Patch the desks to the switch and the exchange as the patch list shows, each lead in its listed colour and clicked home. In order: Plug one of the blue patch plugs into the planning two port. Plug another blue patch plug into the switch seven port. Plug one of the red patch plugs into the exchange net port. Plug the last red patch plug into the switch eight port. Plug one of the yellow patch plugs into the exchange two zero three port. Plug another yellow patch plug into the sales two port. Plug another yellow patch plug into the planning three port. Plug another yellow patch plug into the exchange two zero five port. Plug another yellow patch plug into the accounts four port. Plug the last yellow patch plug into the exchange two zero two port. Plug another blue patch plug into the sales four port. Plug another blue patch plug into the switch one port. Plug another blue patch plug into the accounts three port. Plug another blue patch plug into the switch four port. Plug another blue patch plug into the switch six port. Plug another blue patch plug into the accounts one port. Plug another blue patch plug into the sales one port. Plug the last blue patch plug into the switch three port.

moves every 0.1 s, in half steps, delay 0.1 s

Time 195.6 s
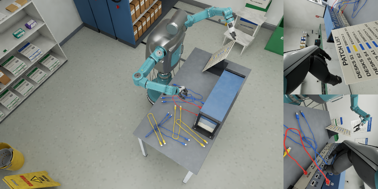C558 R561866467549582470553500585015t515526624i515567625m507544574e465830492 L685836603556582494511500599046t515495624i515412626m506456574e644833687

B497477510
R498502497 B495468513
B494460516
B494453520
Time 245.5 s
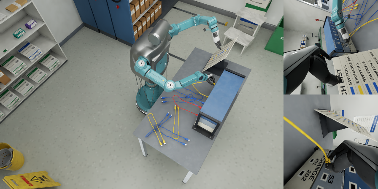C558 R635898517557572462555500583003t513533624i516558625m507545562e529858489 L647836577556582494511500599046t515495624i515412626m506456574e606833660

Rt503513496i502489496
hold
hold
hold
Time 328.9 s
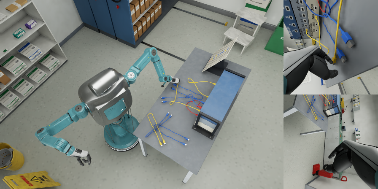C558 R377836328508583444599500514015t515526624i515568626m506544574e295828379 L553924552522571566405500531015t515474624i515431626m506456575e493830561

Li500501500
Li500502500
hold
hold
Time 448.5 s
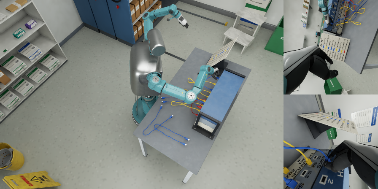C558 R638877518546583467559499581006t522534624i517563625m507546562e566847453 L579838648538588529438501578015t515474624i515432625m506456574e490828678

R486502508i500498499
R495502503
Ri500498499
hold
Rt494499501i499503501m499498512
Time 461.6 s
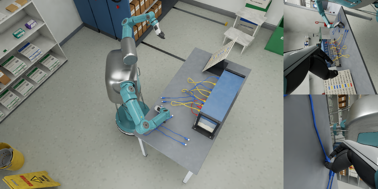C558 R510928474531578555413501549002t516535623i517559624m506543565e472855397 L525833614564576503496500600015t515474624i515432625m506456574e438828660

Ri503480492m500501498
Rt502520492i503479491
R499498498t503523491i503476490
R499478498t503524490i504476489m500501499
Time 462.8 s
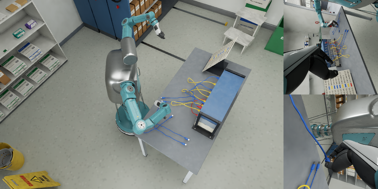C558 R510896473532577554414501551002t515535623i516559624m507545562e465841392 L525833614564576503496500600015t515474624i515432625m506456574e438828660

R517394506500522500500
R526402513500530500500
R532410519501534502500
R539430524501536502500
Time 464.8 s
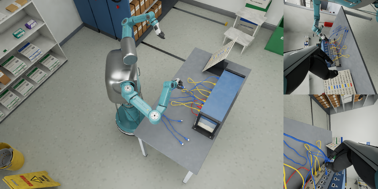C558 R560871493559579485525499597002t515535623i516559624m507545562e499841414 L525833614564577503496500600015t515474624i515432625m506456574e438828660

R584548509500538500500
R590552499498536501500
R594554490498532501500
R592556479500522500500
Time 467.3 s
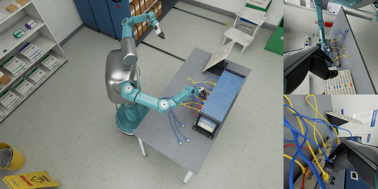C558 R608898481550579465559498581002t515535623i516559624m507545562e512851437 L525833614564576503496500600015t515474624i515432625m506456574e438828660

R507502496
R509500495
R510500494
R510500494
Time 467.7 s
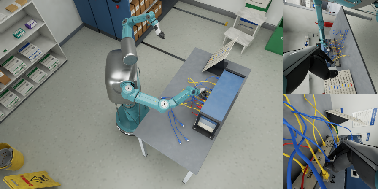C558 R610898480550580465559498580002t515535623i516559624m507545562e512851438 L525833614564576503496500600015t515474624i515432625m506456574e438828660

R508500493
R508500493
R509500492500502500500
R511500491
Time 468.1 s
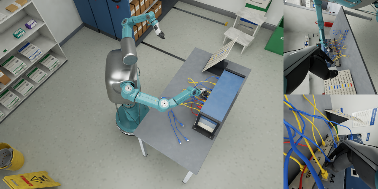C558 R611898479550580465559498580002t516535623i516559624m507545562e513850439 L525833614564576503496500600015t515474624i515432625m506456574e438828660

R510500490
R507502492t501525489
hold
hold
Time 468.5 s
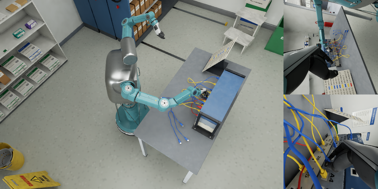C558 R611898479550580465560498580002t516535623i516559624m507545562e513850440 L525833614564576503496500600015t515474624i515432625m506456574e438828660

hold
hold
hold
R509502488500498500500
R516502484500496500500t500527488i505474487
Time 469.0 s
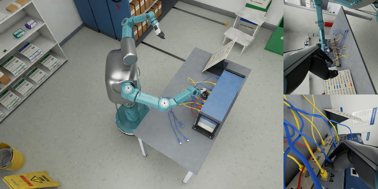C558 R612898479550580466559498581002t517536623i516559624m507545562e513850440 L525833614564576503496500600015t515474624i515432625m506456574e438828660

R520500479499496498500i505473487
R522502478
R521504476499498498500t501527488
R517504481
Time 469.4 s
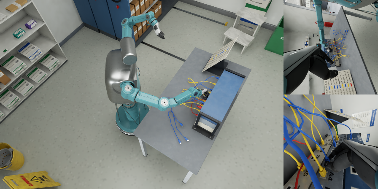C558 R613897478551580468557498582002t518535623i517558624m507545562e513850441 L524833614565576503496500600015t515474624i515432625m506456574e438828660

R518504483499502498500
R519502485499506498500
R518504483
R519504480499502498500
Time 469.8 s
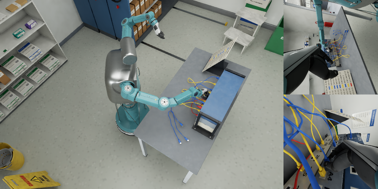C558 R614897478550580467558498582002t520534624i518557624m507545562e514850442 L524833614565576503496500600015t515474624i515432625m506456574e438828660

hold
hold
hold
R506504487t499515495i501486495
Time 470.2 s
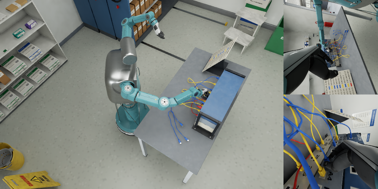C558 R614897477550580467557498582002t520534624i518557624m507545562e514850442 L524833614565576503496500600015t515474624i515432625m506456574e438828660

R497504490t499500500i500499500
R498504492t500499500i500501500
Rt501498500i501501500
Rt501498500i501501499
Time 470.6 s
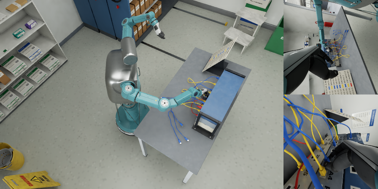C558 R613897477551580467558497582005t520533624i517561625m507545562e513850440 L525833614564576503496500600015t515474624i515432625m506456574e438828660

R498498497t500497500i500501499
R484478504t498493501i499504500m500499504
R470454515t496492501i498506501m500498507
R457434525t496494501i498506501m500499508e491470464
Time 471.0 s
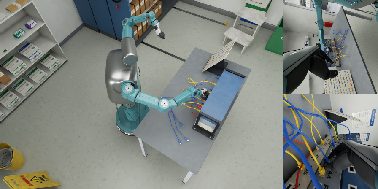C558 R610893478551579466558497581012t519528624i517565625m507544566e512848436 L525833614564577503496500600015t515474624i515432625m506456574e438828660

R447428528t497498500i499502500m500499507
R438422524i499500500m500500505
R432420518498502501500m500500502
R424420509497504499500t499500500m500501502
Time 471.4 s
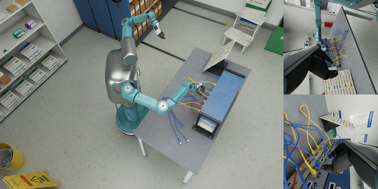C558 R597876483551579466558498581014t516526624i515568625m507543573e510842428 L525833614564576503496500600015t515474624i515432625m506456574e438828660

R417428497497506499500
R412446475497508499500
R411464454496510498500e457478437
R415490436496512498500
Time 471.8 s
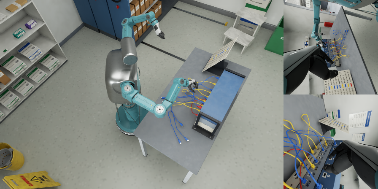C558 R579864478551577461563498578015t515526624i515568625m507544574e503837417 L525833614564576503496500600015t515474624i515432625m506456574e438828660

R420510426496514498500
R427528422495514499500
R434542421495514499500
R442554423495514499500
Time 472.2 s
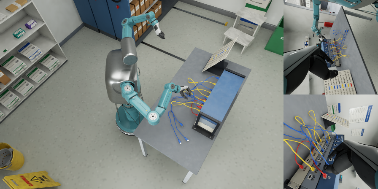C558 R564869462549574454570498572015t515526624i515568625m507544574e489838403 L525833614564576503496500600015t515474624i515432625m506456574e438828660

R447564424495512499500
R454572427495512499500
R462578430495510499500
R469584435496510498500
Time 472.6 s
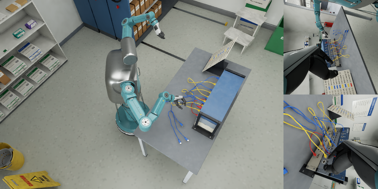C558 R554883446546572448576499565015t515526624i515568625m507544574e474841395 L525833614564576503496500600015t515474624i515432625m506456574e438828660

R477590440496510498500
R487590445496508498500
R495590455497506499500
R502584464e503516505
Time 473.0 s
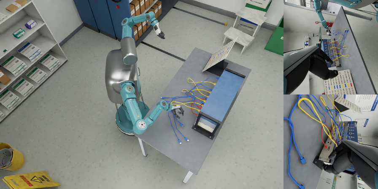C558 R550902434544570443580500561015t515526624i515568625m507544574e467844393 L525833614564576503496500600015t515474624i515432625m506456574e438828660

R508576474498502501500
R511564482
R509556488
R507532492
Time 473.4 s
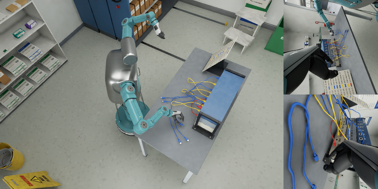C558 R552917430543569442580501560015t515526624i515568625m507544574e469849395 L525833614564577503496500600015t515474624i515432625m506456574e438828660

hold
R500500500
hold
R500502500501500497500
R500508500508500486500
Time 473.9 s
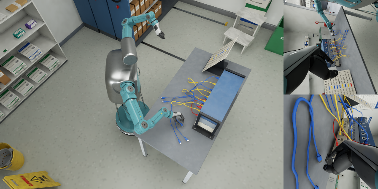C558 R552918430543569442580500560015t515526624i515568625m507544574e469849395 L525833614564576503496500600015t515474624i515432625m506456574e438828660

R500516500517500477500
R499516498518500476500
R499516498518500478500
R501520502512498484500
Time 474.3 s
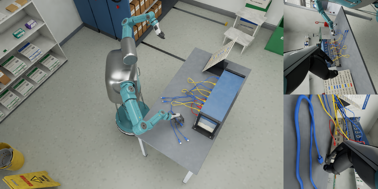C558 R553921430554568451579480558015t515526624i515568625m507544574e466852395 L525833614564576503496500600015t515474624i515432625m506456574e438828660

R501524502
R501524502
R501522502
R500514500
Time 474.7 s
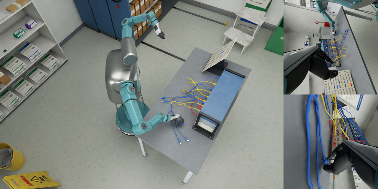C558 R553926430557567452577476559015t515526624i515568625m507544574e467855396 L525833614564576503496500600015t515474624i515432625m506456574e438828660

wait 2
R500500500
hold
Rt500504500i500495500
R500502500
Rt500504500i500495500
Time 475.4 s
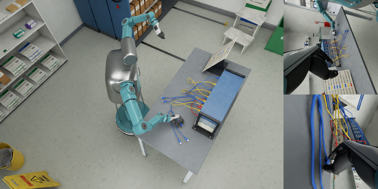C558 R553927430557567452577476559012t515528624i515566626m507544574e467856396 L525833614564576503496500600015t515474624i515432625m506456574e438828660

R500504500t500504500i500495500
Rt500504500i500495500
Rt501504500i501494500
Rt501500500i500498500
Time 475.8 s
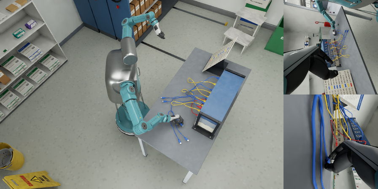C558 R553927430557567452577476559006t514532624i515561626m507544574e467856396 L525833614564576503496500600015t515474624i515432625m506456574e438828660

Rt502509497i502489496m500500499
Rt503520493i504479491m500500497
Rt504524491i505476489
Rt502516495i502485494m500500497
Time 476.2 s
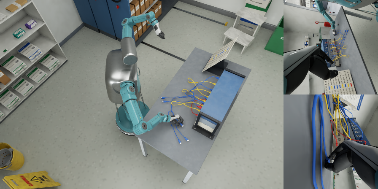C558 R553927430557567452577476559003t514533624i517558625m507544572e467856396 L525833614564576503496500600015t515474624i515432625m506456574e438828660

Rt502511497i501489496m500500497
Rm500500497
R500488500t503512496m500500497
R501466502i502489496m500500497
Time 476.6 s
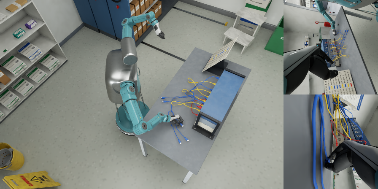C558 R553927430557567452577476559003t514533624i516558625m507544569e467856396 L525833614564576503496500600015t515474624i515432625m506456574e438828660

R502444503
R502432503m500500497
R502420508
R504408516t502511497m500500497
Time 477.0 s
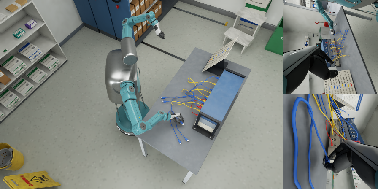C558 R553915431557567452577476559003t514533624i516558625m507544566e464849393 L525833614564576503496500600015t515474624i515432625m506456574e438828660

R508400526498498501500
R512398532499496503500
R513402543498494504500
R516408553498492504500e529482506
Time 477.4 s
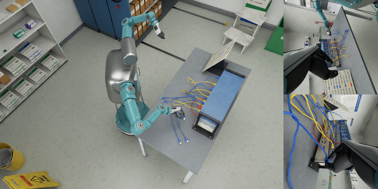C558 R555894437557567453577477560003t514533624i516558625m507544563e464843392 L525833614564576503496500600015t515474624i515432625m506456574e438828660

R520414562496492505500e547486514
R523422572496492505500
R523432581497490506500
R526438586497490506500
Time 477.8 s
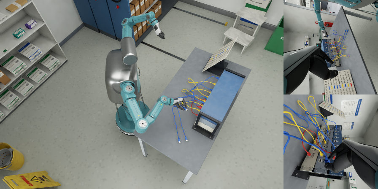C558 R559877451558568455573482566003t514533624i516558625m507544563e477841397 L525833614564576503496500600015t515474624i515432625m506456574e438828660

R532444588494490506500
R536452590494490506500
R539460593494488506500e585484569
R545470594494488506500e580480574
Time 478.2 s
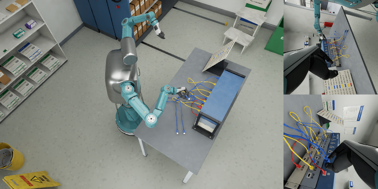C558 R566865470558569456569488572003t514533624i516558625m507544563e495840409 L525833614564577503496500600015t515474624i515432625m506456574e438828660

R549480594494488506500
R554492594495488507500
R563504586494488506500t503515496i502486495m500501499
R574516573494488506500t503517494i503483493
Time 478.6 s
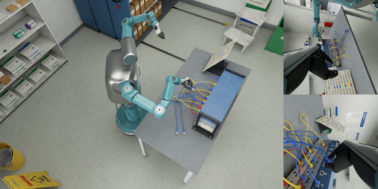C558 R577862490558570458563495578003t514533624i516558625m507544563e509838427 L525833614564576503496500600015t515474624i515432625m506456574e438828660

R585526548496490505500t503520493i503481492
R591534522497492502500t504522491i504478490
R588538496t504525490i504476489
R579538480t504526489i505475488e507510524
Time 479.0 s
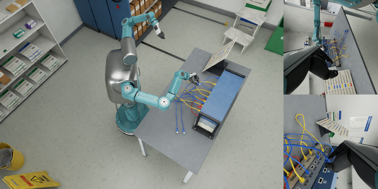C558 R595868499558570459558500582003t514534624i516558625m507545562e515839440 L525833614564577503496500600015t515474624i515432625m506456574e438828660

R569534472e506506519
R558528469i504474487
R546524471
R536520475
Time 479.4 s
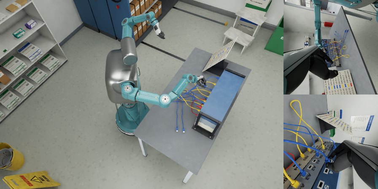C558 R609874493558570459558500582002t513535623i516558625m507545562e516841444 L525833614564577503496500600015t515474624i515432625m506456574e438828660

R526514481
Rt506519493i504481492
Rt505511497i502488496
Rt505510497i501489496
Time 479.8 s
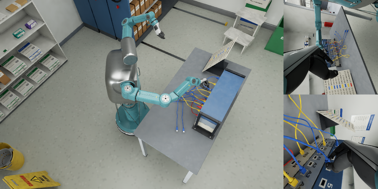C558 R613877490558570459557500582002t514535624i518558625m507545562e516841445 L525833614564576503496500600015t515474624i515432625m506456574e438828660

Rt504510497
hold
hold
hold
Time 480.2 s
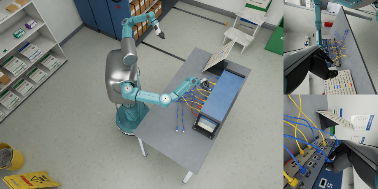C558 R613877490558570459558500582004t516533624i516558625m507545562e516841445 L525833614564576503496500600015t515474624i515432625m506456574e438828660

hold
hold
hold
hold
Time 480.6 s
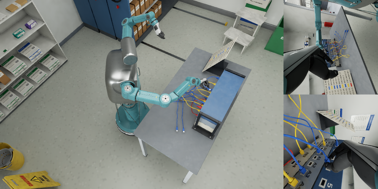C558 R613877490558570459558500582004t516533624i516558625m507545562e516841445 L525833614564576503496500600015t515474624i515432625m506456574e438828660

Rt501511496
hold
hold
hold
hold
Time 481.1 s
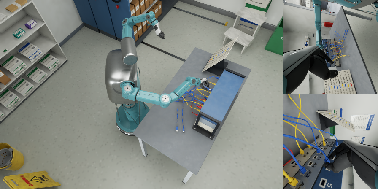C558 R613877490558570459558500582004t516533624i516558625m507545562e516841445 L525833614564576503496500600015t515474624i515432625m506456574e438828660

hold
hold
hold
hold
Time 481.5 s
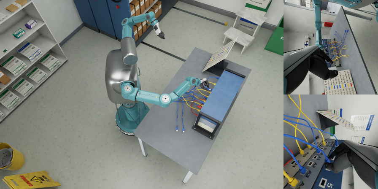C558 R613877490558570459558500582004t515533624i516558625m507545562e516841445 L525833614564576503496500600015t515474624i515432625m506456574e438828660

hold
hold
hold
R503500498505500504500
R507498496508500507500
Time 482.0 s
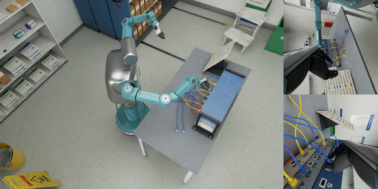C558 R613877490558571460558499582004t515533624i516558625m507545562e516841445 L525833614564576503496500600015t515474624i515432625m506456574e438828660

R509496495511500507500
R509498495511500507500
R509498495507500505500t501512497
R510498494504500502500
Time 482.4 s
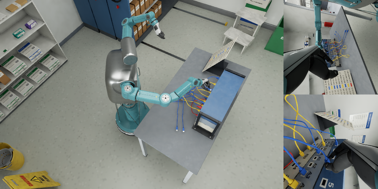C558 R615876489554577465558496582004t515533624i516558625m507545562e517841446 L525833614564576503496500600015t515474624i515432625m506456574e438828660

R509500492
R509502492
R509500495
R509500495
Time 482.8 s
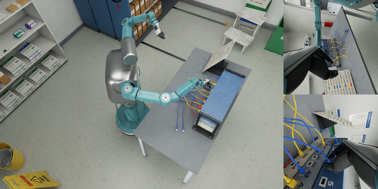C558 R617876488554577466558496582004t515533624i516558625m507545562e517840447 L525833614564576503496500600015t515474624i515432625m506456574e438828660

R509500492t501513496i502488496
R511502491t501516494i503485494
Rt501519493i503483493
R502502499500500500500t501522491i503480491
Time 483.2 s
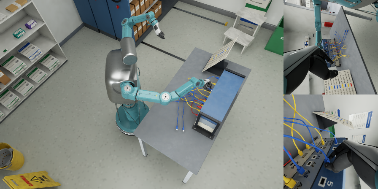C558 R617876488554577466558496582003t516533624i517557625m507545562e517840448 L524833614564576503496500600015t515474624i515432625m506456574e438828660

Rt501524490i503478490
hold
hold
Rt502523491
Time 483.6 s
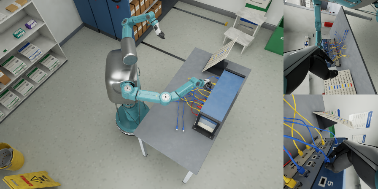C558 R617876488553577466558496582003t515534623i519557625m507545562e517840448 L525833614564576503496500600015t515474624i515432625m506456574e438828660

hold
Rt503524490i502476489
Rt503526489i502475488
hold
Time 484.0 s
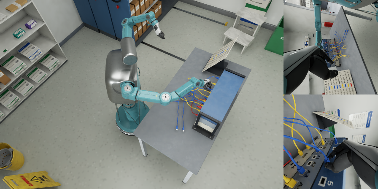C558 R617876488553577466558496582003t515534623i516558625m507545562e517840448 L525833614564576503496500600015t515474624i515432625m506456574e438828660

hold
hold
hold
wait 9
R501500497501500497500
